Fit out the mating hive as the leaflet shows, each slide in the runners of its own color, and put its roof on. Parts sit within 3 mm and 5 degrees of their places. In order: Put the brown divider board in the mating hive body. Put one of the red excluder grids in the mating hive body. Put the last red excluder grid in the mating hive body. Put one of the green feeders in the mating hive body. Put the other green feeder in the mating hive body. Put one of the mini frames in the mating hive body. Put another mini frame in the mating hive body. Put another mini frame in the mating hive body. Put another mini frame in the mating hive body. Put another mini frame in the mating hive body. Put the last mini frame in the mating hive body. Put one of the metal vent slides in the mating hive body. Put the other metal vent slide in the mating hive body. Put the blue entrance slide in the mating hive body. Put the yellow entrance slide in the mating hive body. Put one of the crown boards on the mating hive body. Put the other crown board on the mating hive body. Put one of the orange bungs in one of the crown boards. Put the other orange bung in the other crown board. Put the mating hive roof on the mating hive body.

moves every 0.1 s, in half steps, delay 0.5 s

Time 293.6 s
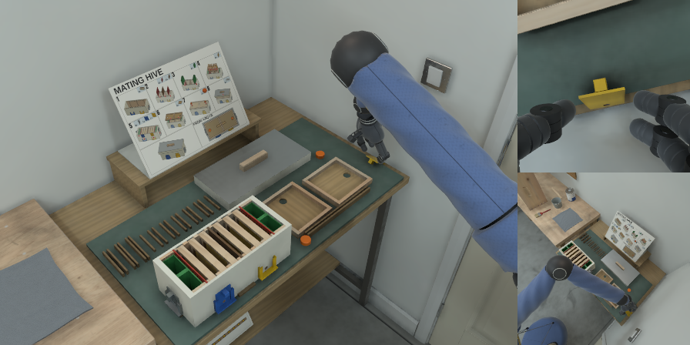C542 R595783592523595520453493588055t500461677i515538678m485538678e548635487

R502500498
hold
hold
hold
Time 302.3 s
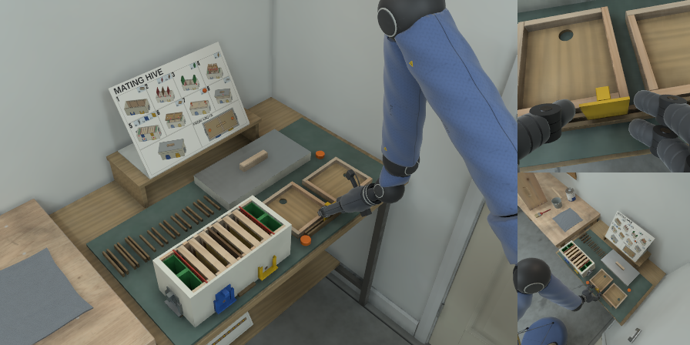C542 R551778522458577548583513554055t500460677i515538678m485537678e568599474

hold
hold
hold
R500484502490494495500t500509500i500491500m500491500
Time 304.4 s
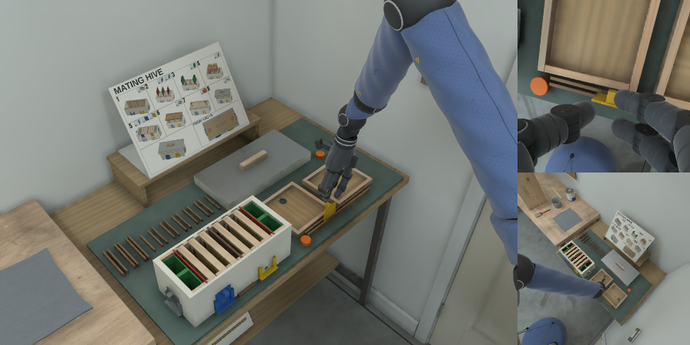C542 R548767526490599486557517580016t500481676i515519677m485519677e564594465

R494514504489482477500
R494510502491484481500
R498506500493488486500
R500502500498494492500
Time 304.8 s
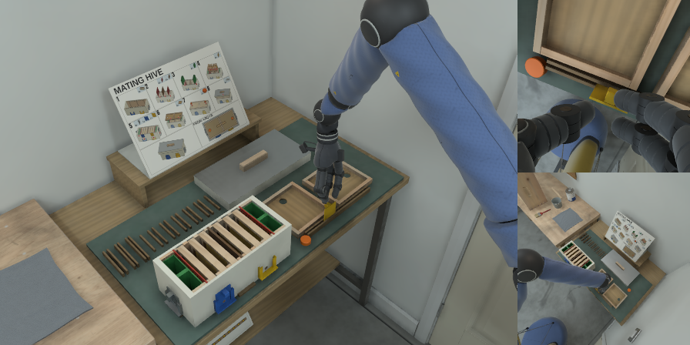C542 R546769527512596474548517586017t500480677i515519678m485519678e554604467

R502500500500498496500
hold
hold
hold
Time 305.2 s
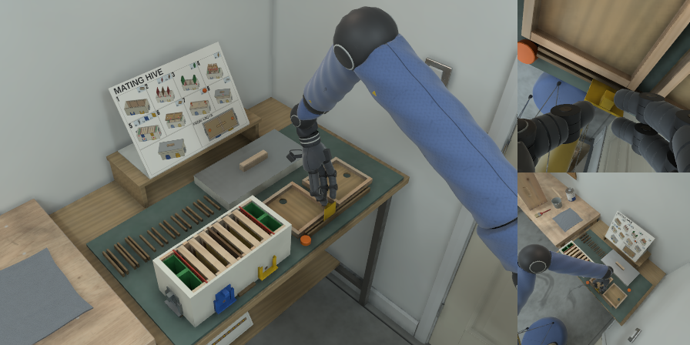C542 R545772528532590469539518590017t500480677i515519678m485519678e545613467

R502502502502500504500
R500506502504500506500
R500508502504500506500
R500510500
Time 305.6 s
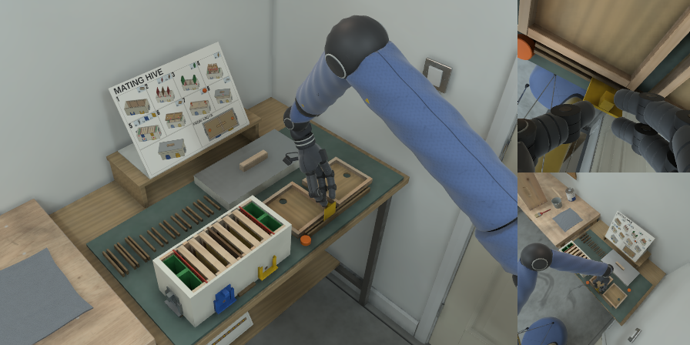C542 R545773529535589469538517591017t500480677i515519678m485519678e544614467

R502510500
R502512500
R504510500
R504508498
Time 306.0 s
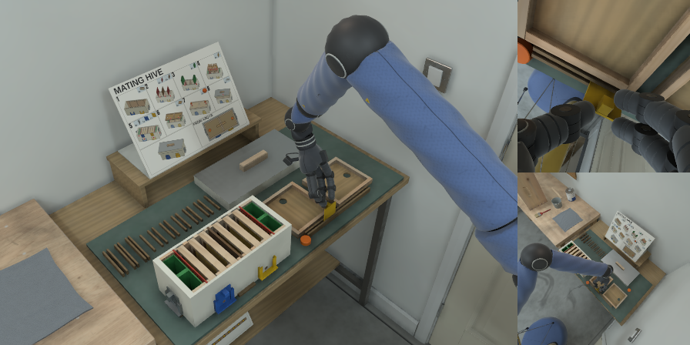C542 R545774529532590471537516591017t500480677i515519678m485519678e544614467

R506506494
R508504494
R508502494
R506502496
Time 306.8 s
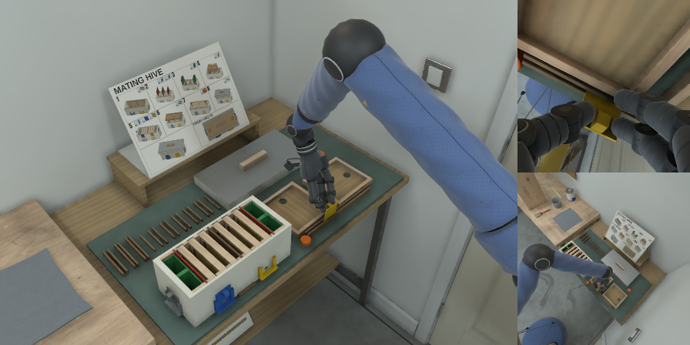C542 R545779528531590471537516591016t500481676i515519678m485519678e543617468

Rt500502501i500495500m500495500
Rt500503501i500494500m500494500
Rt500504501i500494500m500494500
Rt500505500i500494499m500497499
Rt500499500i500494500m500499499
Ri500494500
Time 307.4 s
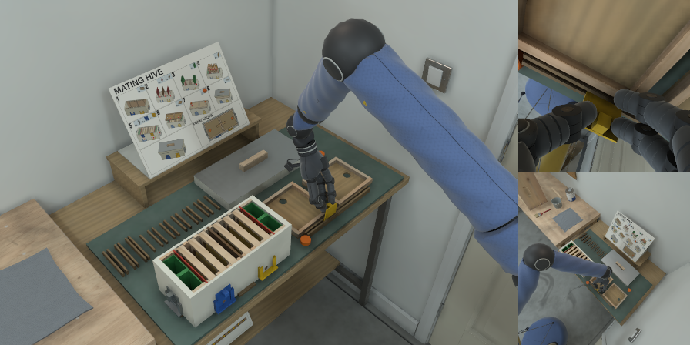C542 R545779528531590471537516591014t500482676i515519678m485518678e543616468

Rt500502499i500500499m500497499
Rt500506498i500499498m500495498
Rt500510497i500497498m500492498
Rt500511496i500495498m500491497
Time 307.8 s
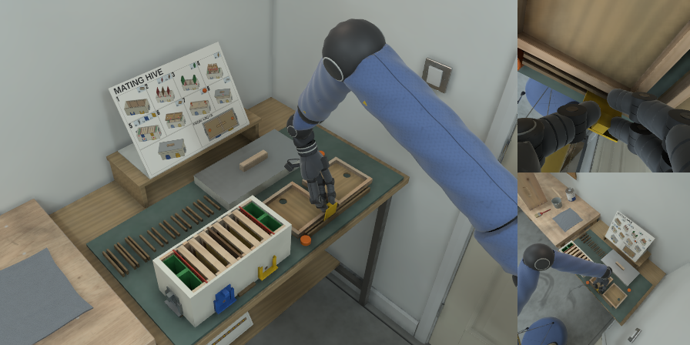C542 R546779528531590471537516591005t500486677i515511678m485515679e543616468

Rm500490497
R504494500t500508497m500489496
R502486500
R502474500
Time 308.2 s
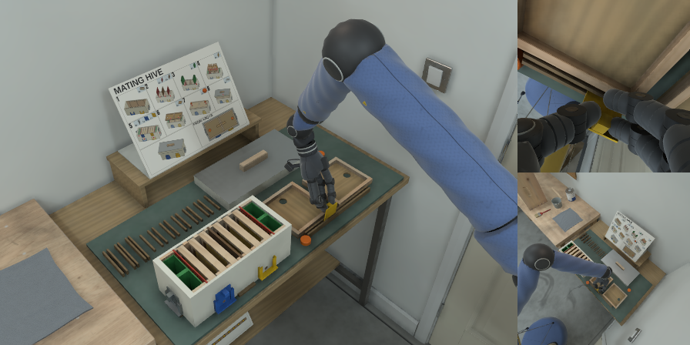C542 R546779528531590471537516591003t500487676i515508677m485515678e543617468

R502464500
R503462492500508500500t500505498i500502501m500491497
R505468484500518500500t500502499i500503501m500493497
R506476474500528500500
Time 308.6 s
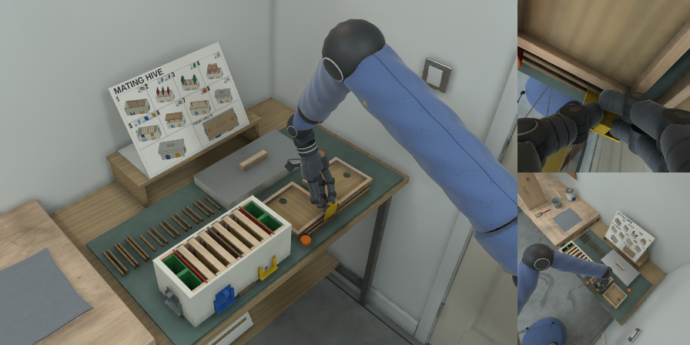C542 R546778528532590471537516591000t500488676i515505675m485516679e543616468

R506484468500534500500
R506488466500538500500m500493498
R504488466498538500500
R502488466498538500500t500504499
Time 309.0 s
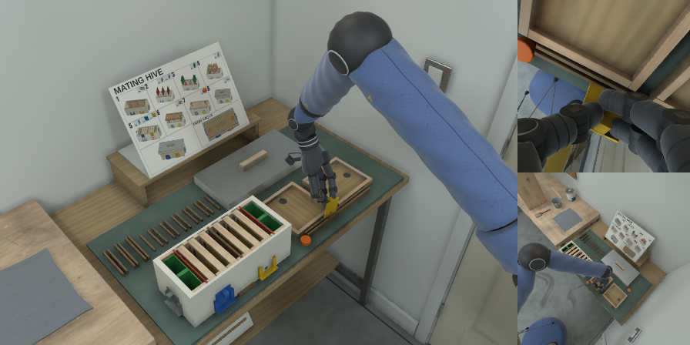C542 R546772526530590470543516589000t500488676i515506676m485516679e547610466

R498488468498538500500e552486531
R496488468498538500500
R494490470500538502500
R494492470500538502500
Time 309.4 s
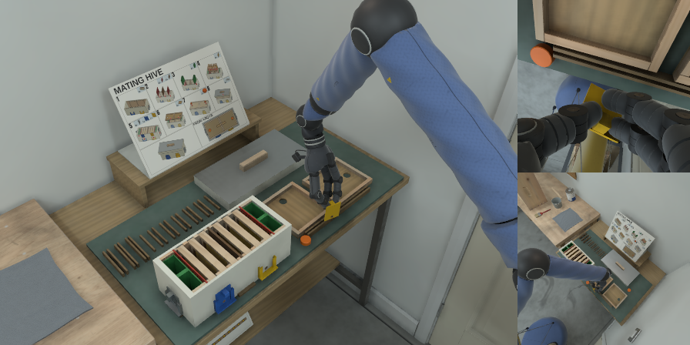C542 R546769519521590463565516574002t500487676i515507676m485515679e559603471

R492492470498538502500t500505498i500499500m500492497
R492492470498538500500t500506498m500491497
R492492472500538500500t500507497i500498499m500491496
R492492470500538500500t500508497i500498499m500490496
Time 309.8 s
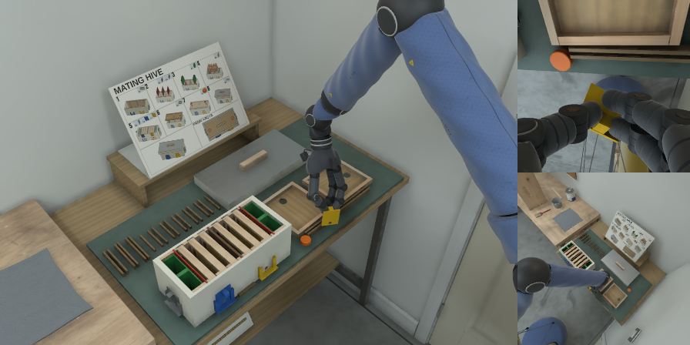C542 R545767512509590458583516553002t500487677i515507676m485515679e571598476

R492492468500538502500t500509497i500497499m500489496
R492492468500538502500
R492492468500538500500
R492492468498538500500
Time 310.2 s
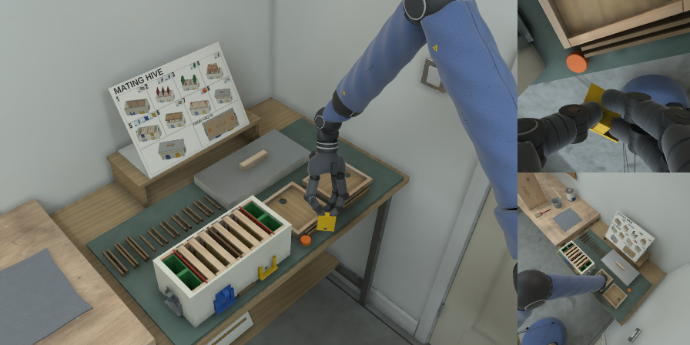C542 R542766506497590456595516528001t500487677i515506676m485515679e583594479

R490492469498538502500e533496508
R490492471500538502500t500506497i500501500e528494504
R490492471500538500500t500503498i500503501m500491496
R492492468500538500500t500502499m500492497
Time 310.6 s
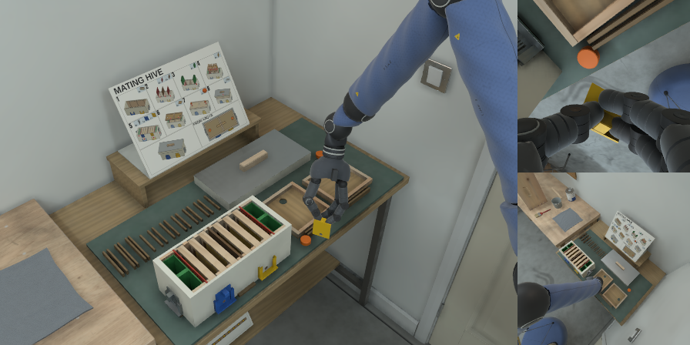C542 R540765500485590459599517500000t500488677i515504675m485516679e593590481

R492492468500538502500
R490492469500538502500t500505498m500492497
R490494469500538500500t500504499i500501501m500493498
R490494469500538500500t500505498m500493497
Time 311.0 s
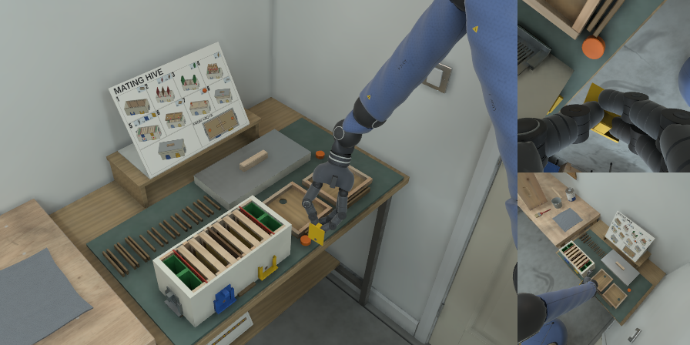C542 R537764494473590464594517472000t500488677i515505676m485516679e601587481

R488492469500538502500t500506498i500499500m500492497
R488492469500538502500t500507497i500498499m500491496
R486492469500538500500m500490497e489494489
R484494469500538500500t500506497e481494487
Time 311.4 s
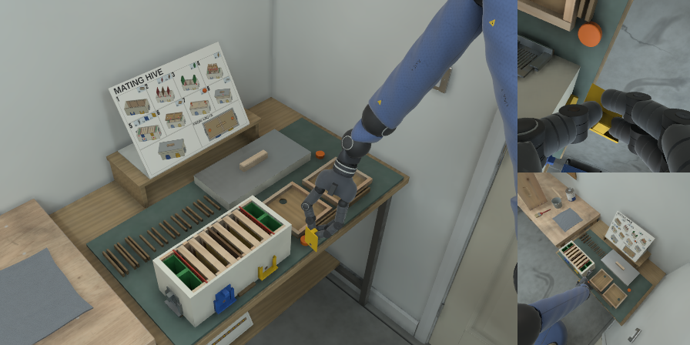C542 R534763487464590473582517446002t500487677i515507676m485515679e607585480

R484496471500538500500t500507497i500499499m500490496e477496487
R482496471500538502500i500498499m500489496
R478496473500538502500t500508497m500488495
R476496475500538502500
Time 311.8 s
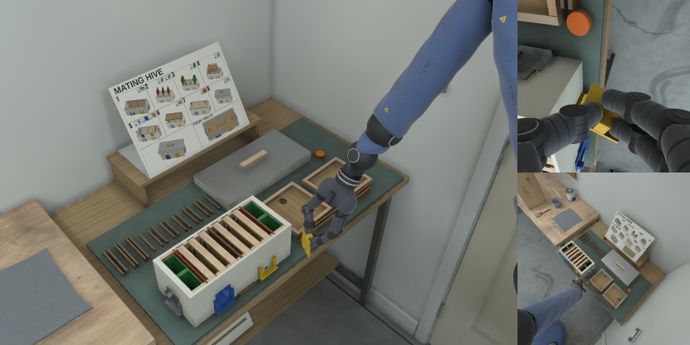C542 R531762481458589484564517425001t500488677i515506676m485515679e609582477

R476498473500538500500e468504496
R476500473500538500500e487518519
R476498475502538502500e498528536
R477498477502538502500e495534540
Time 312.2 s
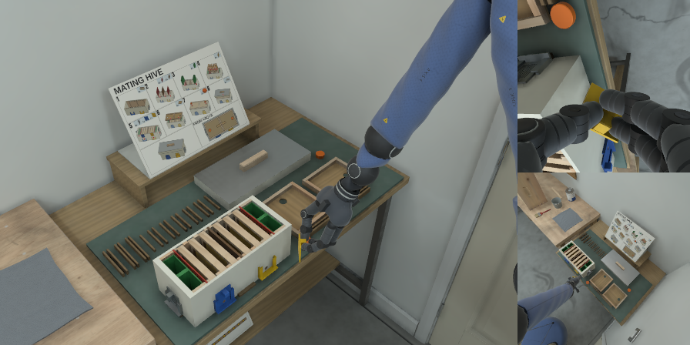C542 R527762476455589497540517410000t500488676i515505675m485515679e604580473

R474498476500538500500e480540539
R472498476500538500500e468544538
R472498476502538500500e458550537
R470500476502538500500e446558537
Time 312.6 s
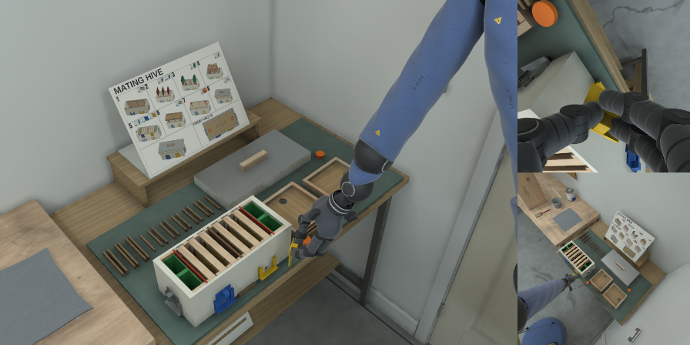C542 R522762471455589510513517402000t500488676i515504675m485515679e601582475

R467502482502538500500e433550520
R466504496502528500500e436532504
R469506510500516500500e454524497
R477504517500508500500t500506497i500501500m500489496
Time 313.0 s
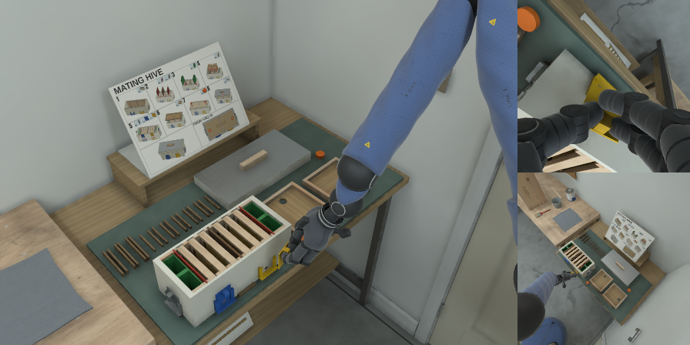C542 R516762466460589522485517403000t500488676i515504675m485515679e596590482

R487502517t500503499i500503501m500492497
R495500508502500502500t500502499i500504501
R500498502m500493497
hold
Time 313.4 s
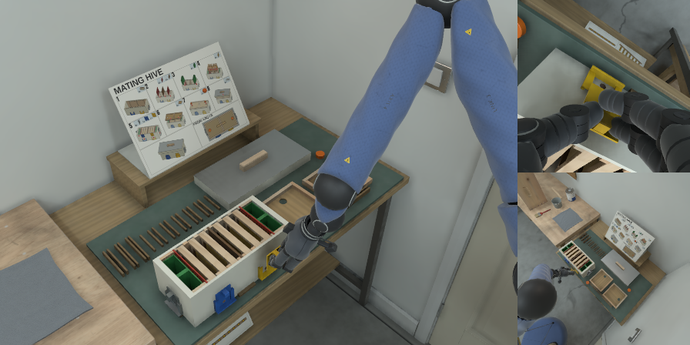C542 R508763465465589530466518408000t500488676i515504675m485515679e585597484

hold
hold
hold
R502500502
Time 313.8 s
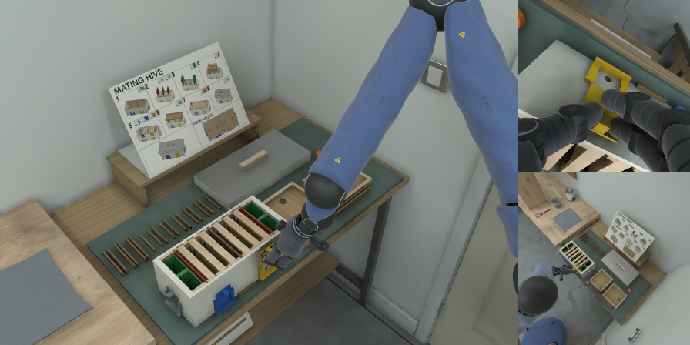C542 R506764468465589531464518408002t500487677i515507676m485515679e584598484

R502500502502502502500
R502500502504502502500
R502500502
R500504502
R502508502
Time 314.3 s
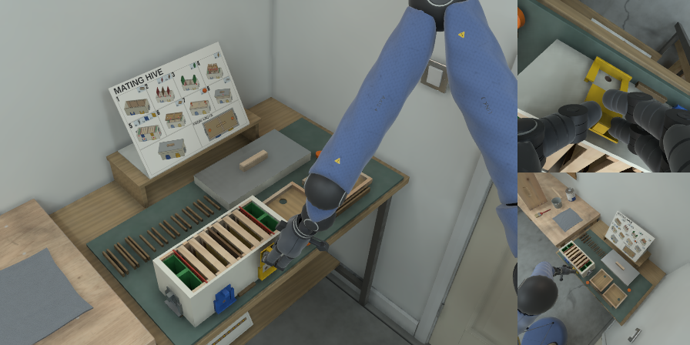C542 R506765468465588531464518408003t500486677i515508676m485515678e584598484

R502512502
R502514502498500498500
R500518502496500496500
R500520500496500496500
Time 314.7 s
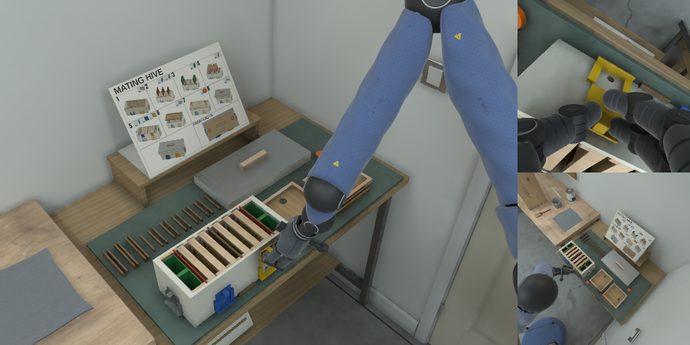C542 R506765469465588533464519409003t500486677i515508676m485515678e582599484

R502522500
R502522500498500498500
R502518498
R502512498
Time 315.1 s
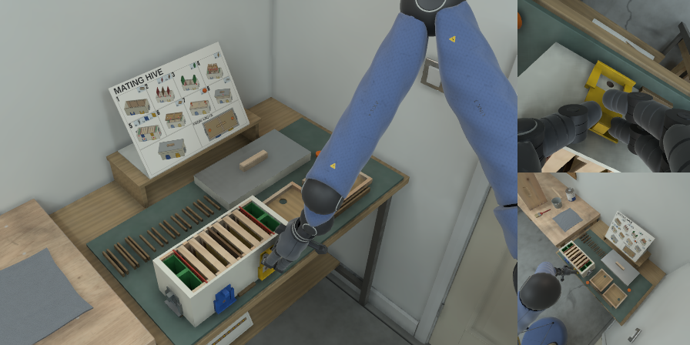C542 R506769469466589531464519409003t500486677i515508676m485515678e580602486

R502504498
hold
Rt500505498i500499500
Rm500494498
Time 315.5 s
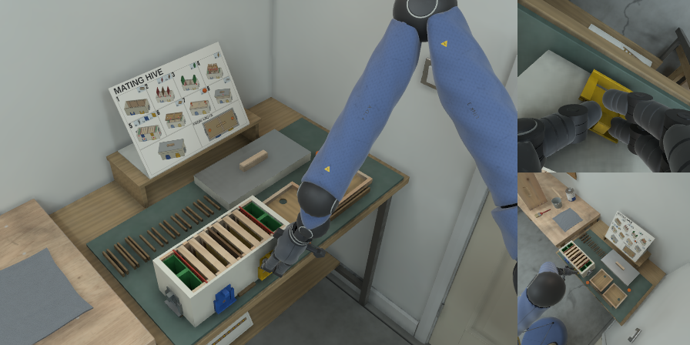C542 R505775469468590530464518408003t500486677i515508676m485515678e578606488

Rt500503499i500500501m500495499
Rt500501500i500501500m500498500
Rt500499500m500501500
Rt500498500i500503500m500502500
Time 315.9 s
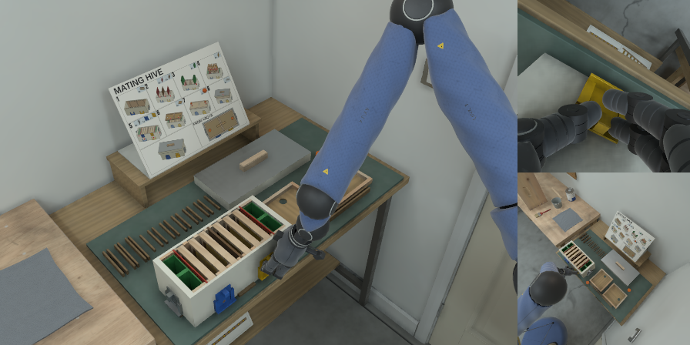C542 R505775469468590530464518408003t500486677i515508677m485515679e577607488

Rt500496500i500504500m500503500
Rt500495500i500505500m500504500
Rt500492500i500509501m500506500
Rt500491500i500509501m500503499
Rt500492500i500507501
Rt500493500
Rt500494501
R504496500t500494501
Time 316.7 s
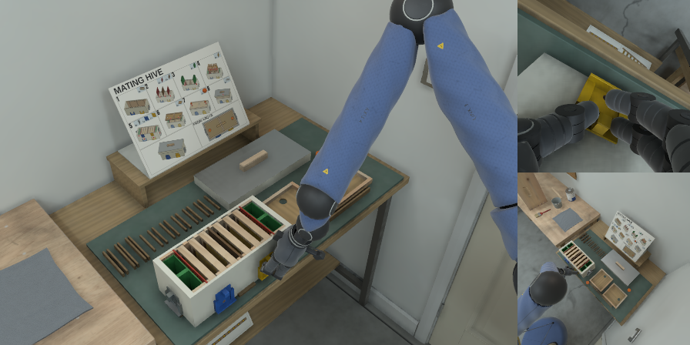C542 R505776469468590530464518408011t500483677i515512677m485519679e577607488

R506492498t500494502i500501500
R508482496
R509470491t500497502
R515454485t500503500e521468483
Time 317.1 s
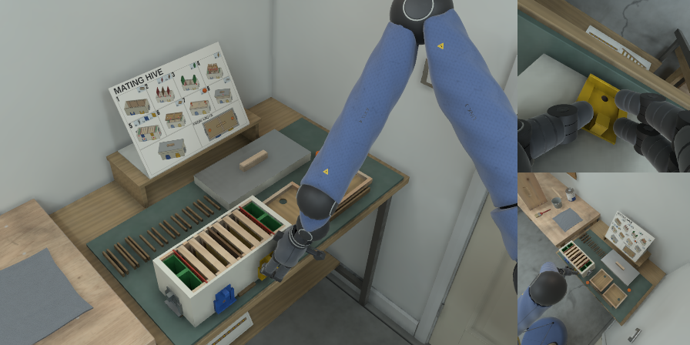C542 R506776469468590530464517408021t500478675i515520678m485521678e577607488

R519442485t500505499e533456478
R536438500498504500500
R555446517496506498500
R569460542492506497500t500501500
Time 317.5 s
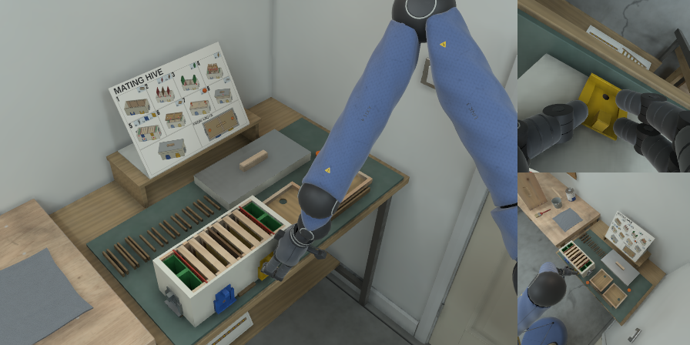C542 R507773468468590530464518408027t500472677i515521678m485521678e579604487

R576474561490508495500
R577486575488510493500e601486516
R571492580488510493500e591490512
R563498582490510495500
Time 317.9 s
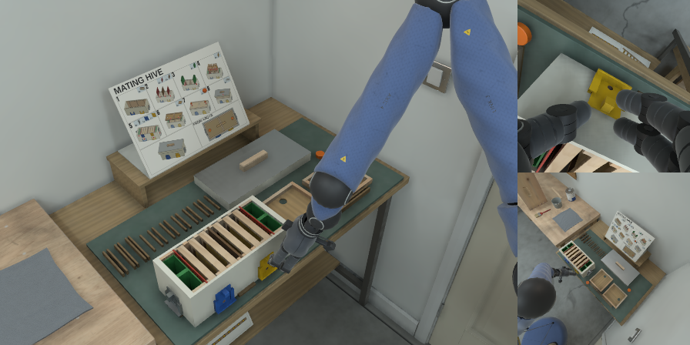C542 R514761468469590529462517409022t500477676i515521678m485521678e591594483

R560504586490510495500
R556512591488510495500
R552516593488510497500
R550516591490510497500
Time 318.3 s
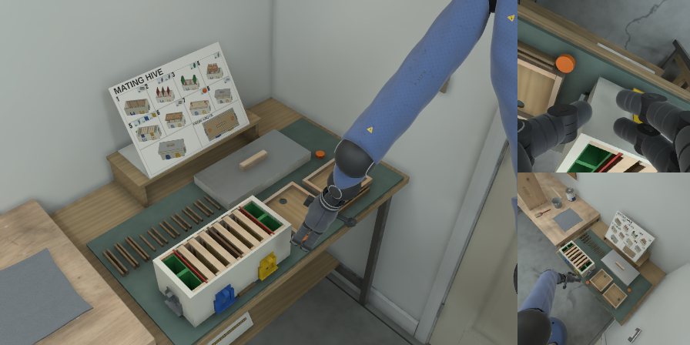C542 R531758486475594523457510410022t500477676i515521678m485521678e614589486

R550516591490510497500
R548516589490510497500
R548518591490510497500
R548518591490510495500
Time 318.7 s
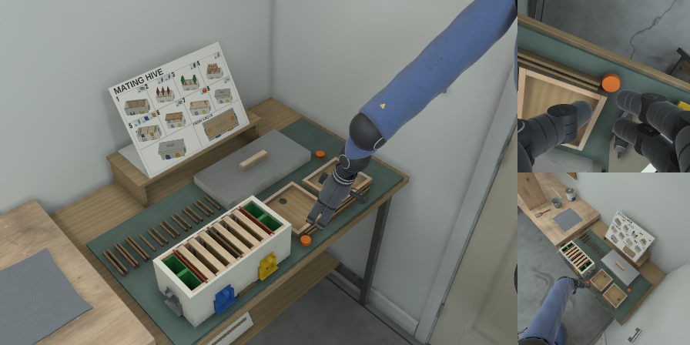C542 R540761503478596516451504413022t500477676i515521678m485521678e630592491

R548518591488510495500
R548516591488508497500
R548516591490510497500
R550516591490510497500
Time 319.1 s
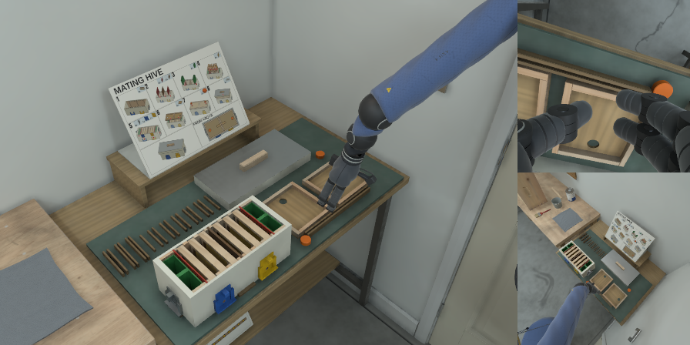C542 R550765523481598510445498416022t500477676i515521678m485521678e637596495

R548518589490510497500
R548518591490510497500
R546518591490510497500
R546518591490508497500
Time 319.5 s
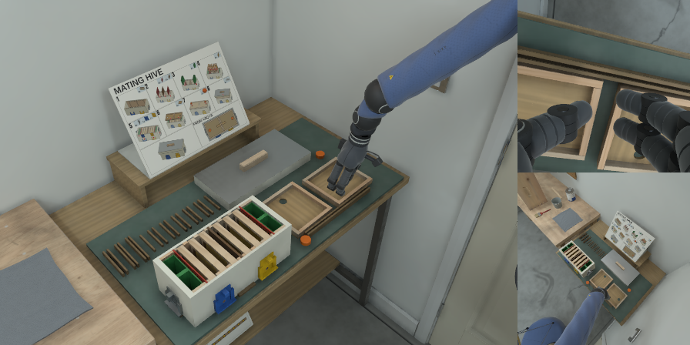C542 R560769543485599501439492421022t500477676i515521678m485521678e641602500

R542518588492508497500
R527522572494508496500
R509524552496506498500
R500516526
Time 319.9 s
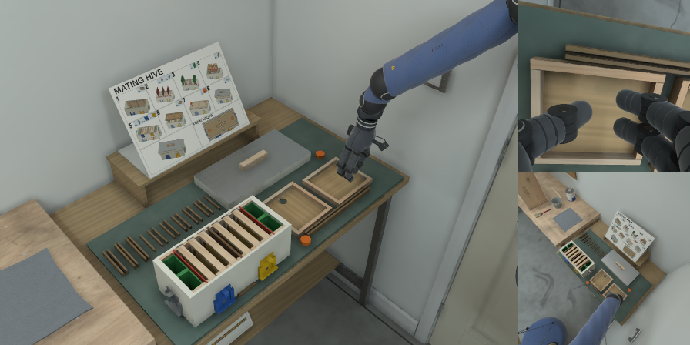C542 R572775566487599492433485427022t500477676i515521678m485521678e641610506

R498502506
hold
hold
hold
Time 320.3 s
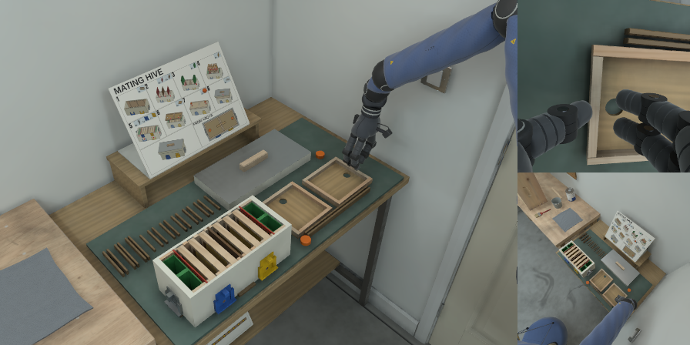C542 R576779579488598487430482431022t500477676i515521678m485521678e638621512

hold
R498498498
R496498496
R496498496
